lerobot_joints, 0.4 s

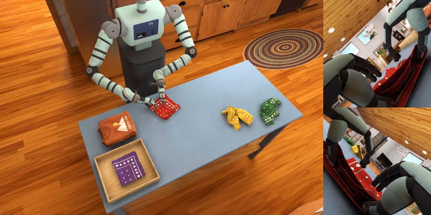R joints 29 49 -42 94 -73 13 117, 528 -147 870, 41 45 -79, 54 58 61, 30, tips 13 18 104, 18 61 105, 4 61 105. L joints 60 19 -87 91 -3 -85 127, 511 -69 870, 64 -17 -75, -72 20 -66, 42, tips 13 -12 105, 18 -66 105, 3 -67 106. Torso joints 280. Base. Camera 1304 -494 2098, -50 27 -82, 43 90 3
{"right_j1.pos": 28.6, "right_j2.pos": 49.3, "right_j3.pos": -42.4, "right_j4.pos": 93.7, "right_j5.pos": -72.6, "right_j6.pos": 12.6, "right_j7.pos": 116.9, "right_grip.pos": 37, "right_thumb_x.pos": 12.5, "right_thumb_y.pos": 18.4, "right_thumb_z.pos": 104.3, "right_index_x.pos": 17.9, "right_index_y.pos": 61.0, "right_index_z.pos": 105.3, "right_middle_x.pos": 3.5, "right_middle_y.pos": 61.0, "right_middle_z.pos": 105.5, "left_j1.pos": 59.6, "left_j2.pos": 18.9, "left_j3.pos": -87.3, "left_j4.pos": 90.6, "left_j5.pos": -3.1, "left_j6.pos": -85.2, "left_j7.pos": 127.3, "left_grip.pos": 52, "left_thumb_x.pos": 12.7, "left_thumb_y.pos": -12.1, "left_thumb_z.pos": 104.8, "left_index_x.pos": 17.9, "left_index_y.pos": -66.4, "left_index_z.pos": 105.4, "left_middle_x.pos": 3.2, "left_middle_y.pos": -66.8, "left_middle_z.pos": 105.6, "t1.pos": 280.0, "forward.pos": 0.0, "left.pos": 0.0, "turn_left.pos": 0.0}

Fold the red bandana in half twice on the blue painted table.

{"right_j1.pos": 27.1, "right_j2.pos": 50.9, "right_j3.pos": -42.5, "right_j4.pos": 96.0, "right_j5.pos": -72.4, "right_j6.pos": 11.6, "right_j7.pos": 117.6, "right_grip.pos": 40, "right_thumb_x.pos": 12.6, "right_thumb_y.pos": 17.6, "right_thumb_z.pos": 104.4, "right_index_x.pos": 17.9, "right_index_y.pos": 61.9, "right_index_z.pos": 105.3, "right_middle_x.pos": 3.5, "right_middle_y.pos": 61.7, "right_middle_z.pos": 105.5, "left_j1.pos": 59.5, "left_j2.pos": 18.8, "left_j3.pos": -87.5, "left_j4.pos": 90.2, "left_j5.pos": -3.4, "left_j6.pos": -85.0, "left_j7.pos": 127.4, "left_grip.pos": 57, "left_thumb_x.pos": 12.0, "left_thumb_y.pos": -8.2, "left_thumb_z.pos": 105.0, "left_index_x.pos": 17.9, "left_index_y.pos": -66.6, "left_index_z.pos": 105.4, "left_middle_x.pos": 3.2, "left_middle_y.pos": -66.8, "left_middle_z.pos": 105.5, "t1.pos": 279.9, "forward.pos": -0.2, "left.pos": 0.0, "turn_left.pos": 0.0}
